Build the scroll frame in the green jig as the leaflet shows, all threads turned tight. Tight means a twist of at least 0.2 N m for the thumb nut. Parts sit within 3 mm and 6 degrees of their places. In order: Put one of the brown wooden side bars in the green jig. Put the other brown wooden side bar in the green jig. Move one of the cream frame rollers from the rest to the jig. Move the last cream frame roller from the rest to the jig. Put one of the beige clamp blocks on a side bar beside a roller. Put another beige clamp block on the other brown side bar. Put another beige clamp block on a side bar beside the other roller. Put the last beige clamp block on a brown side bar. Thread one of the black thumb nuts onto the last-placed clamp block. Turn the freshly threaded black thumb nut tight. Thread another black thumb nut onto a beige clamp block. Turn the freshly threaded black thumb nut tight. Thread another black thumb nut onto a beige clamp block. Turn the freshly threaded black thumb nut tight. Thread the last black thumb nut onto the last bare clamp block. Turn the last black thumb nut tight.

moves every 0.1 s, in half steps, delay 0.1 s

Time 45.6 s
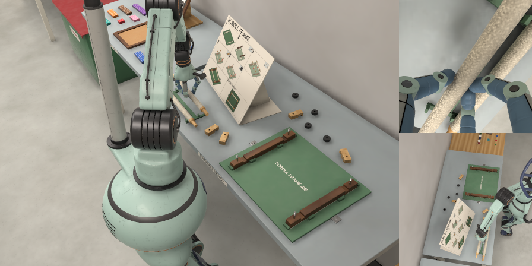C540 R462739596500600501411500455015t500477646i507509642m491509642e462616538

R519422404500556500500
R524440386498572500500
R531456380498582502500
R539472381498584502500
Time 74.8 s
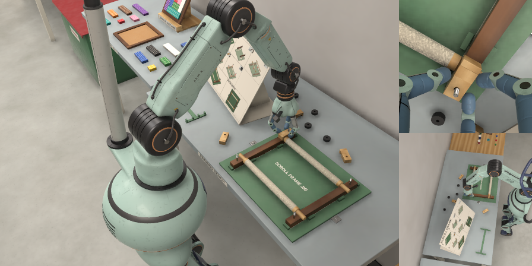C540 R555744532503600493448508585032t500471646i517514643m484514643e510614506

Ri505501503m493501503
R500482500i504500502
R498460498500502500500t500496500i506501501m494502501
R488442500500514500500i505502500
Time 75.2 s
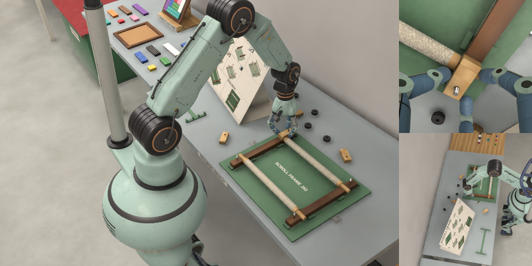C540 R555743532503600493448508585040t500471647i523515646m477515646e509613505

R471434503502532500500i504502500
R452438506502556500500m498501500
R438454507502574502500
R432470506502582502500
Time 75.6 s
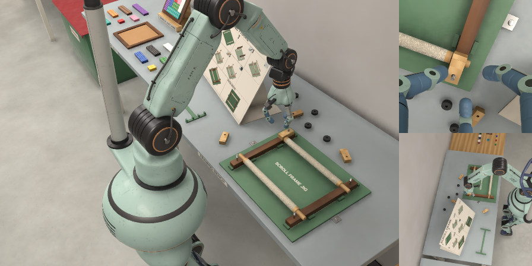C540 R549730533502600493469507595049t500467647i528516646m472516646e501604501

R430482506502584500500
R434492507502586500500
R436498507504586501500
R438502507504586499500
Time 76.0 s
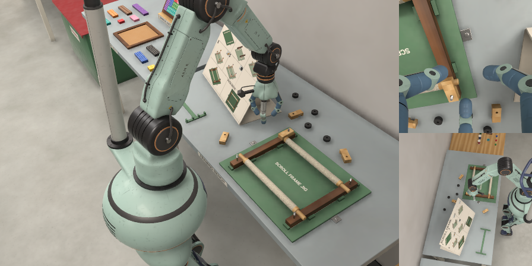C540 R534725534498600495530505595050t500467647i528517646m472517647e492598499

R438506505502584498500
R436510507502586498500
R436514507502586498500
R436520507502586498500
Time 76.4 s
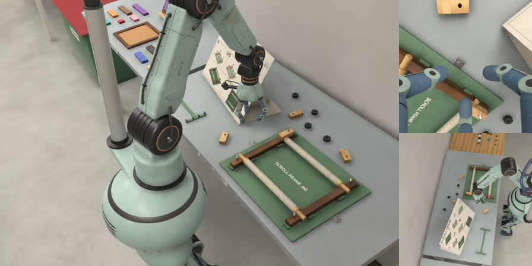C540 R521726535498600499581502558050t500467647i528517646m472517647e486595498

R434526507500586500500
R436538507500582500500
R438550505500578498500
R455554504500558498500
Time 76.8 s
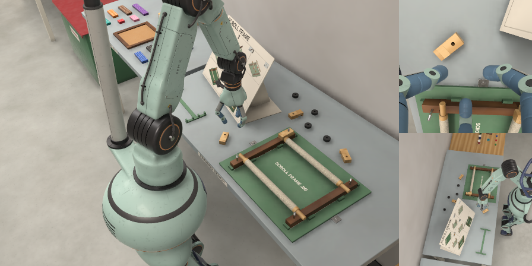C540 R507732537499600500600501499050t500467647i528517646m472517647e483595502

R473550503500532500500
R489534502500514500500
hold
hold
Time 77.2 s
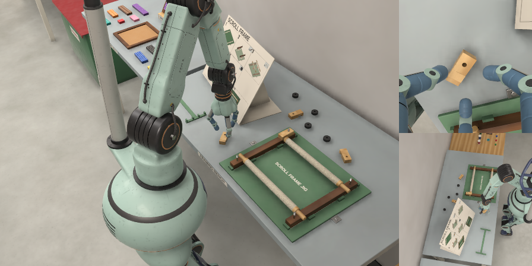C540 R500742537500600500596500470050t500467647i528517646m472517647e484599510

hold
R501516496502502500500t500503500i498499500m502498500
R501530494t500503499i496498499m504497499
R501534496500502502500t500502500i498499500m502499500
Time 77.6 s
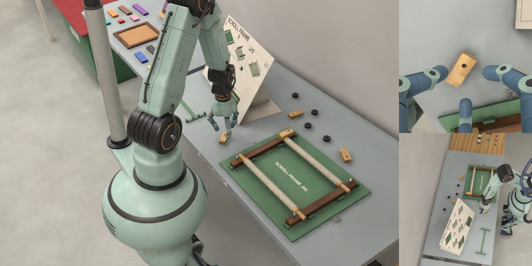C540 R500744537500600500595500470049t500467647i528516646m472517647e485600510

R500530498t500504499i495497499m505497499
R498526498t500499500i501500500m500501500
R500518500t500500501i501500500m499500500
R500510500t500499501i502501501m498501501
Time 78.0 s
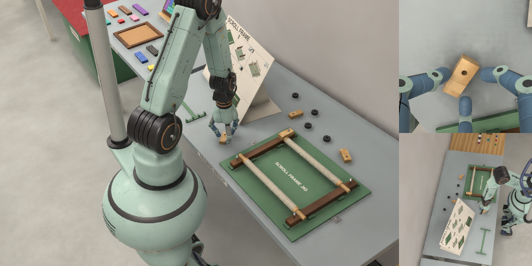C540 R500750536499600500595501469041t500471646i524514646m476514646e489605515

hold
hold
Rt500507500i495497500m505497500
Rt500512500i489494500m511494500
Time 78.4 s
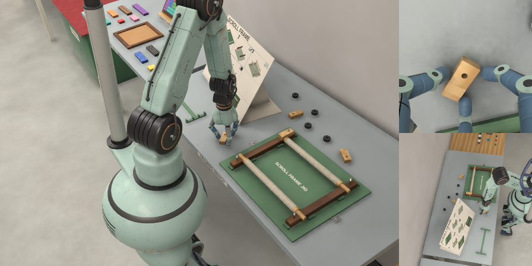C540 R500752536499600500595501469044t500470647i527515647m474515647e490606516

Rt500509500i492495500m508495500
Rt500503498i495497498m505497498
Rt500507496i493494495m508494495
Rt500512493i488491492m512491492
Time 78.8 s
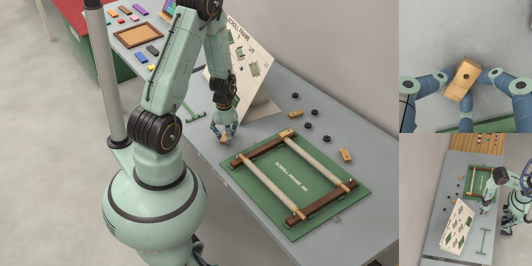C540 R500751536499600500595501469031t500476647i519512647m481512647e490606516

Ri491492494m509492494
Rt500514495i490492495m509492495
Ri494492497m506492497
Ri496492498m504492498
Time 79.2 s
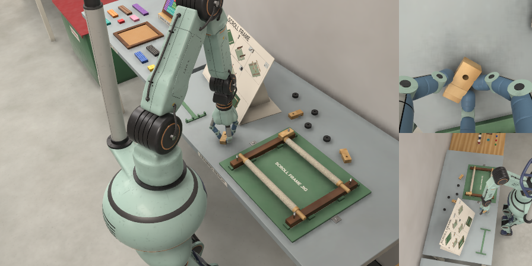C540 R500752536499600500595501469020t500476646i511511642m489511642e490606516

hold
R500496500t500514494i500492498m501492498
R500480500
R502462498
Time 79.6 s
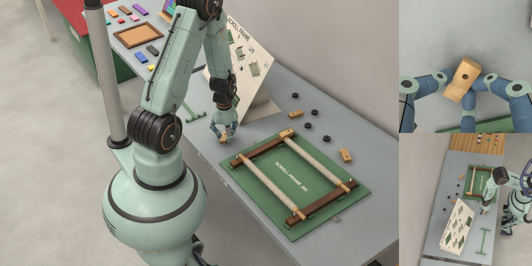C540 R500751536499600500595501469019t500476647i510511643m490511643e489606515

R510452492i500491498m501491498
R524454482
R547460466500506500500i500490499m500490498
R568464449500512502500
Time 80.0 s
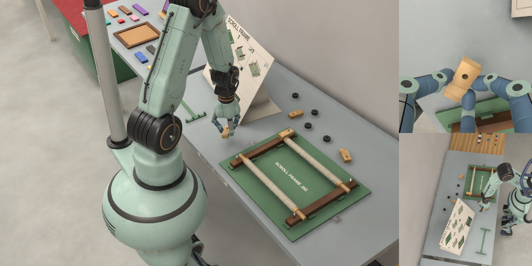C540 R504741534500600500595501468019t500476647i510510643m490511643e486599508

R586472436500516502500
R596478428500518502500
R603484425500522502500i502491498m499491498
R601488424500524502500
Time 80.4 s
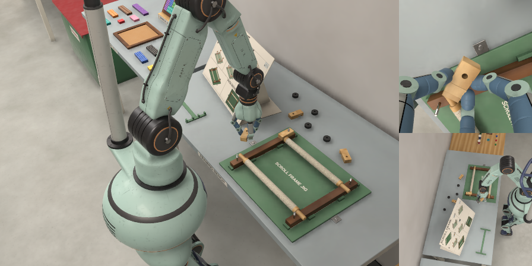C540 R522735520497600501590503457019t500475647i510510643m490510643e491596496

R601492422500526502500
R601494422500526502500
R601492422500526502500
R601488424500526502500t500516493i503490499m498490499
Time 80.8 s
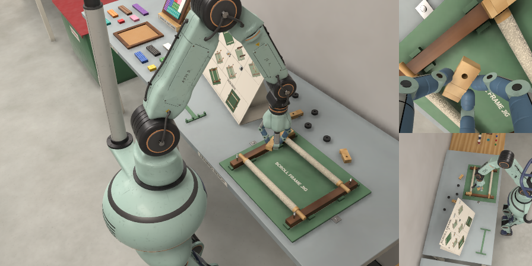C540 R544733504495600503580506441019t500475647i510510643m490510643e501599487

R601486424500526502500
R601484424500526502500
R601484424500526500500
R601486424502524500500
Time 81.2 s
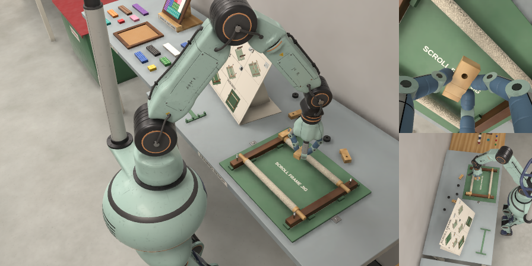C540 R566730488494600505567508426019t500475647i511510643m489510643e510604478

R598490426502522500500
R596496428500520500500
R584506436500516500500
R570518447500510500500
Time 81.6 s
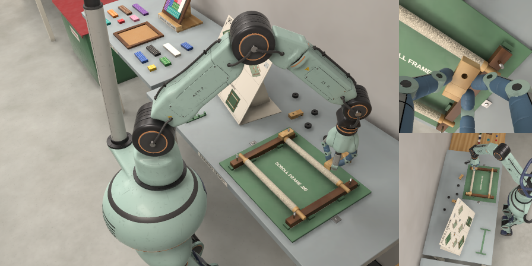C540 R587728472494600507554510416019t500475647i511509643m489510643e521613470

R547528466
R526534480
R512522492
hold
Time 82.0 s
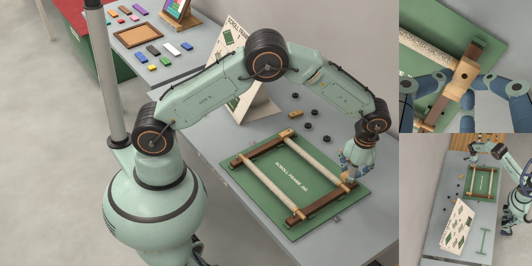C540 R596734465493599508552510415019t500475647i511509643m489510643e529622465

hold
R498500502
hold
R500506500498502500500
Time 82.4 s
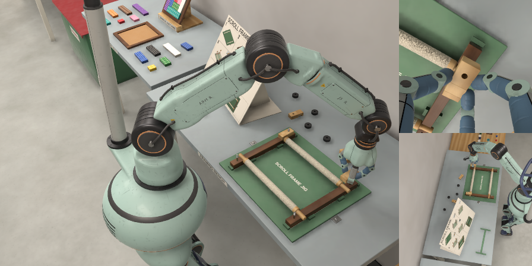C540 R596734465494600507552510415019t500475647i511509643m489510643e529623465

R500510500496504499500
R498512500
R498512500
R500512500
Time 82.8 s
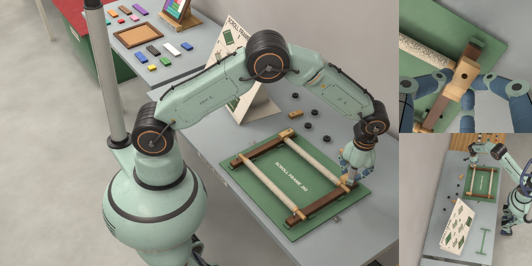C540 R596736465494600506550508414019t500475647i511509643m489510643e530624466

R500510500
R500510500
R500512500
R500512500
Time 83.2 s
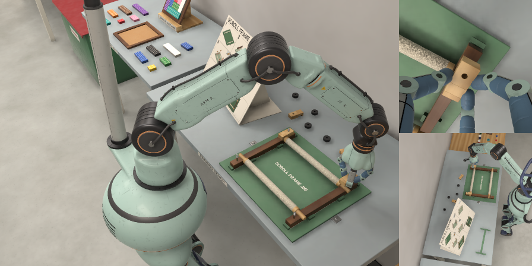C540 R596739465494600506550508414019t500475647i511509643m489510643e530625466

R500512500
R500512500
R500512500
R500510500
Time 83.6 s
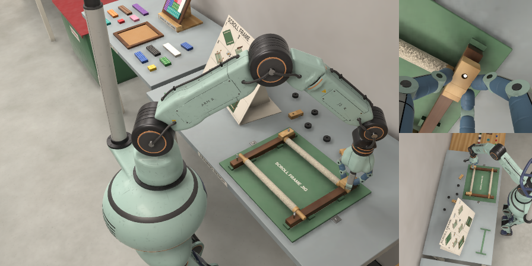C540 R596741465494600506550508414019t500475647i511509643m489510643e531626466

R500510500
R500512500
R500512500
R500508500
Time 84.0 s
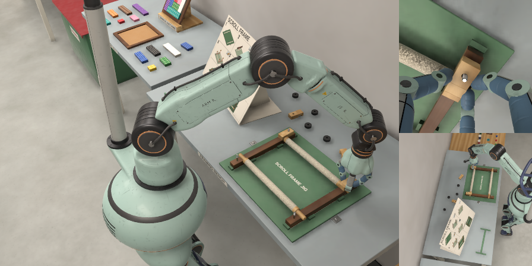C540 R596744465494600506550508414019t500475647i511509643m489510643e532628466

hold
R498506500
hold
R500500500500500500500
hold
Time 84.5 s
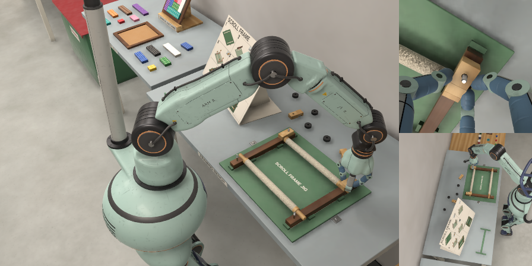C540 R596744465494600506550508414019t500475647i511510643m489510643e532628466

hold
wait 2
Rt500509497i501497500m500497500
Rt500499500i500499500m501500500
Rt500498500i502501500m498501500
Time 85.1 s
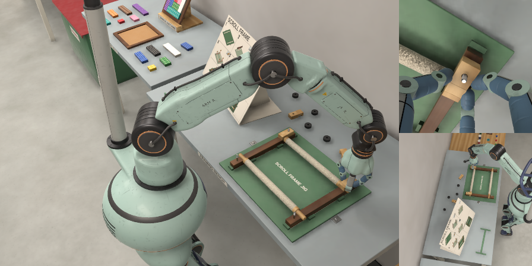C540 R596744465494600506550508414020t500475647i511510643m489510643e532628466

Rt500496500i504502500m496501500
hold
Ri503501500
hold
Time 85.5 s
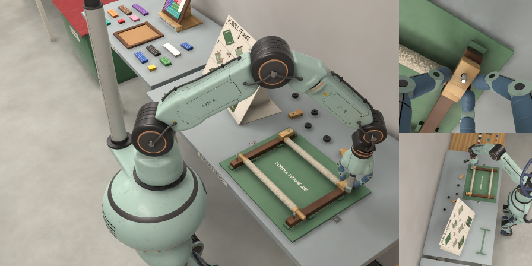C540 R596744465494600506550508414026t500471647i513512643m487511644e532628466

hold
Rt500498500i506502502m493503502
R500502498i508502502m491503502
Ri509502502m491502502
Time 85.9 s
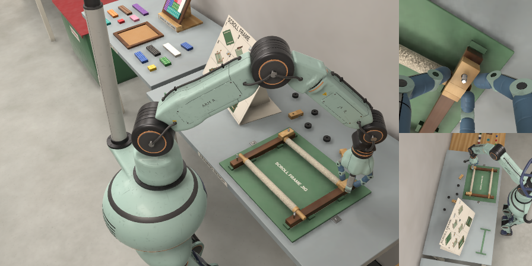C540 R596744465494600506550508414029t500470647i515512644m485512644e532628466

R498500498t500501500i506502502m493501502
Rt500502499
Ri502501501
R500502500
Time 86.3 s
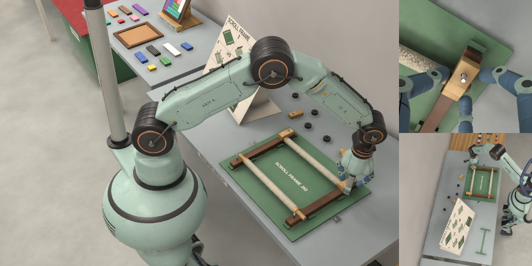C540 R596744465494600506550508414042t500469647i524515646m476514646e532628465

Ri501500500
R500490500t500501500
R500470498t500501500
R503452505500496500500t500496500i504502500m496502500
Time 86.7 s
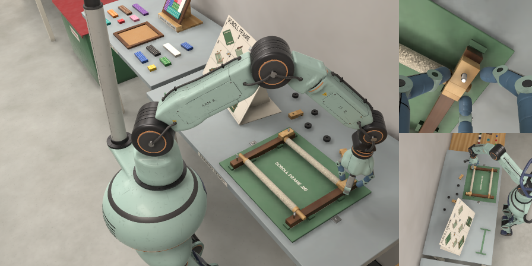C540 R596743465494600506550508414042t500471646i525515646m475514647e532628465

R505444515500490500500
R508452536498474498500
R515462562496456497500
R520476583496440497500
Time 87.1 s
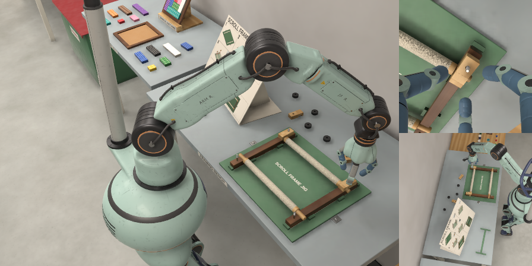C540 R597733469495600505558507419049t500467646i528517646m472516647e529623468

R522490591499430496500
R522504591499424496500
R522518591499422494500
R522530585501428494500
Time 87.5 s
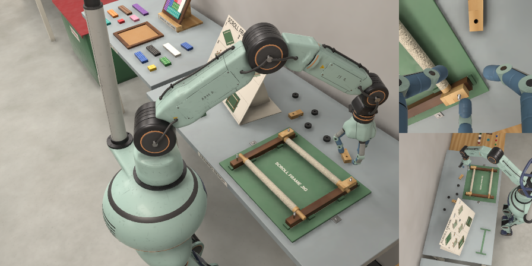C540 R602730487496600501590504457050t500467646i529517646m471516647e530625478

R519542576501436494500
R515546555501454496500
R507546532500474498500
R504536513502488498500
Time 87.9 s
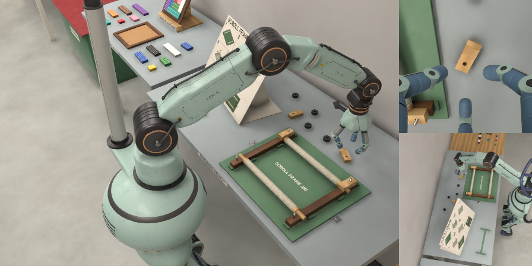C540 R606738503499600499600501502050t500467646i529517646m471516647e533633486

hold
R500502500
hold
R500500500
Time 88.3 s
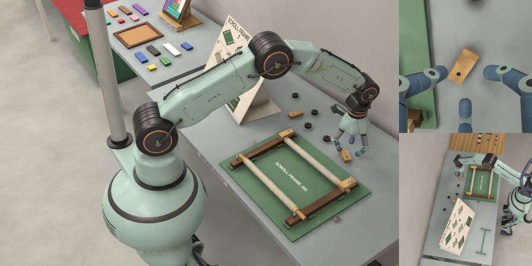C540 R606742505500600500600500508050t500467646i529517646m471516647e534636487

R500508500t500501500i498499499m503499499
R502522500498500500500t500505499i493496498m508496498
R502532500t500501500i498499500m503499500
R500532500t500505499i493496499m507496498
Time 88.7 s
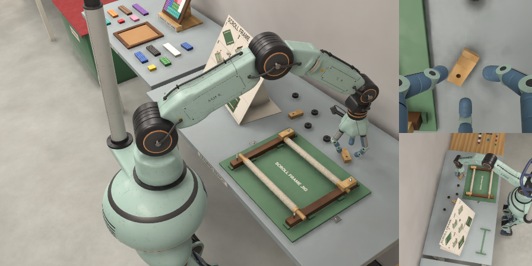C540 R606745505500600500600500508046t500468646i527516646m474515646e534637488

R500526500t500501500i500500501m501499500
R500522500t500506499i494496498m506496498
R500514500t500499501i503502501m496502501
R500506500t500498501
